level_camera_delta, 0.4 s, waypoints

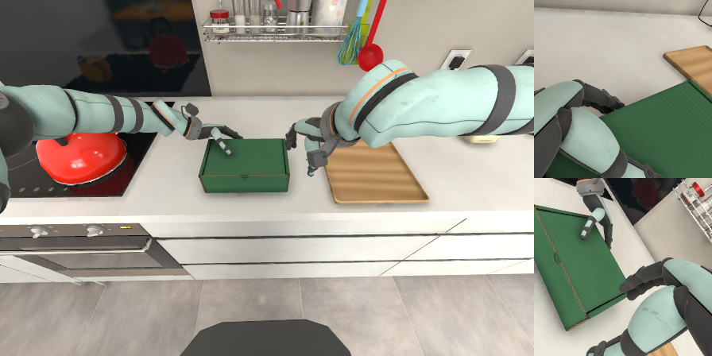R 70 281 299, -4 100 8, -44 -9 89, 66, tips 12 0 105, 17 78 105, 3 79 105. L -90 387 457, 75 53 -39, -29 -27 -92, 79, tips 15 7 104, 17 -85 105, 4 -84 105. Base. Head -2 42. Camera 1364, 0 76 65, 100 0 0

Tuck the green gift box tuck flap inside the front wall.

R504497501499500499501t500500500i500500500m500501500 L501504499501500500485t487495500i500500500m500500500 B500500500
